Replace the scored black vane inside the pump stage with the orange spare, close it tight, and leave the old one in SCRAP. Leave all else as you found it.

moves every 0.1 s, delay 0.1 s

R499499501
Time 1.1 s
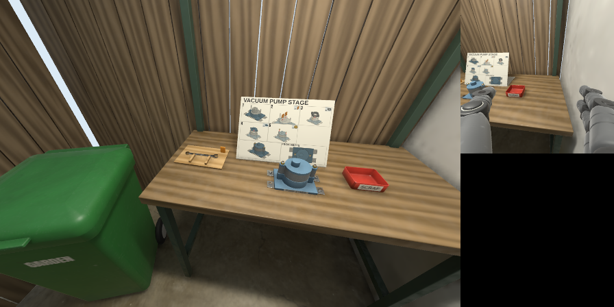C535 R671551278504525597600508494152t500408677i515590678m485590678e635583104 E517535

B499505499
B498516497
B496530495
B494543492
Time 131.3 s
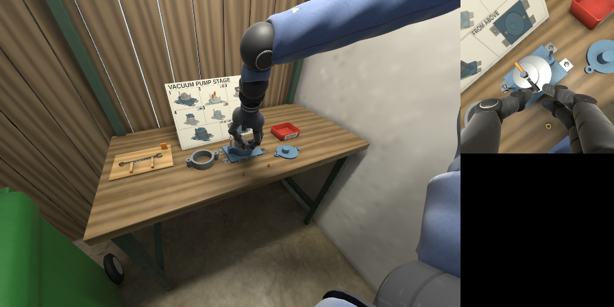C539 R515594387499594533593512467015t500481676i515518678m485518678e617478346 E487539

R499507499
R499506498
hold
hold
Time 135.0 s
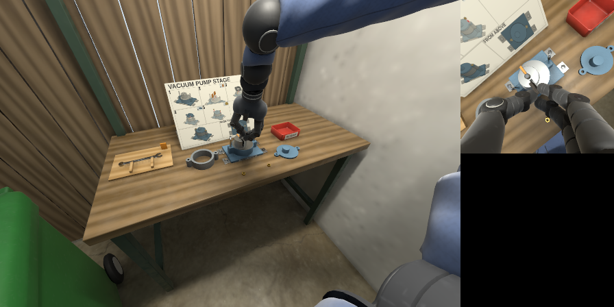C539 R516581386499594534593513467000t500489676i515509678m485505676e620472340 E487539

R525491524499494499500e527513491
R533497531499494499500t500504499m500499500e531517491
R535498532499494499500t500505498i500494498m500498500e530519492
R535498532499493499500i500493497m500497499e528519492
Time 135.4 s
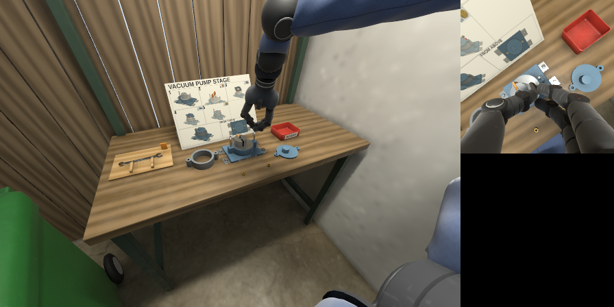C539 R530579399497595531596511475000t500490676i515509678m485505677e632478336 E487539

R534498532499493499500t500506497i500492497e524518493
R535498533500493498500t500507497m500497499e521517495
R535499533500493498500i500491497m500497499e518516496
R535499533500494499500t500507497e515514496
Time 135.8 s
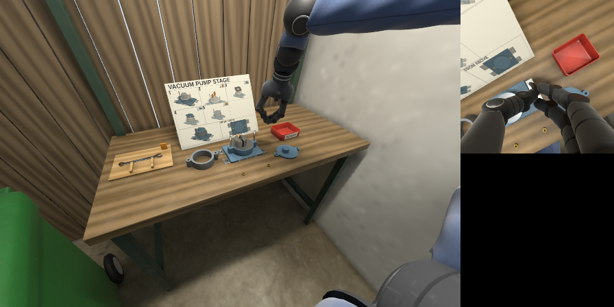C539 R545579414495596528599509486000t500490676i515509678m485504676e641485333 E487539

R535498533500494499500i500491496e512512497
R535498532499493498500t500508497m500497499e509511499
R534499532499493498500e506510501
R533504532500494498500e505510502
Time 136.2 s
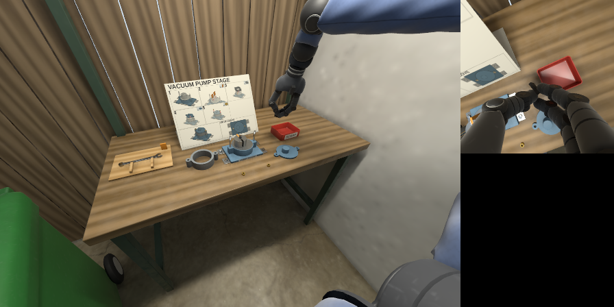C539 R561579429494597525600507496000t500490676i515509678m485503676e645489332 E487539

R531509529500494499500e504511504
R520521518500496499500e504514506
R507529506501499499500e505516506
R500527500e504514505
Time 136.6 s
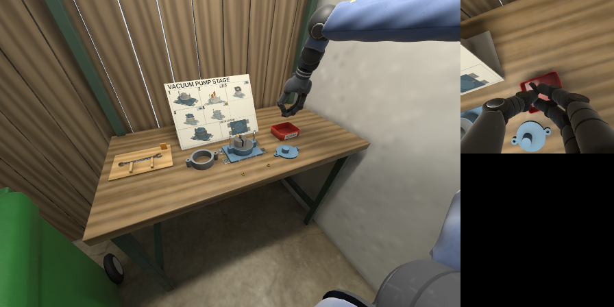C539 R570588438493597523600506502000t500490676i515509678m485503676e646494334 E487539

R499517498
R499507498t500506498i500492497m500498499
R499501498t500503499i500494498m500501500
Rt500502499
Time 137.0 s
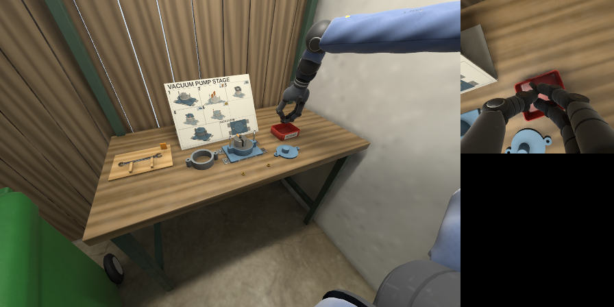C539 R571593438494597524600506502000t500490676i515509678m485504676e647496335 E487539

hold
R499500499i500494498
R500509499i500495498e505515504
R502518499e509525506
